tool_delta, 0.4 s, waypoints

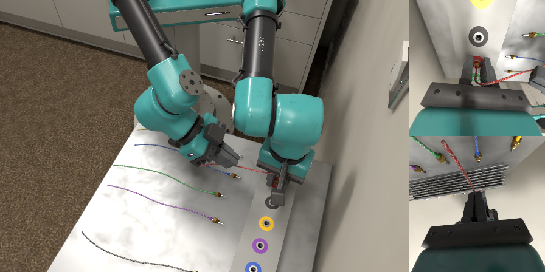R 57 650 409, 75 61 -27, 34 0 94, 1. L 160 662 368, 0 100 -6, -89 3 46, 18. Camera 739, 0 81 59, 100 -1 0

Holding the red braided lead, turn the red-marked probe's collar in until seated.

R500500500500500500502 L500500500500500500482
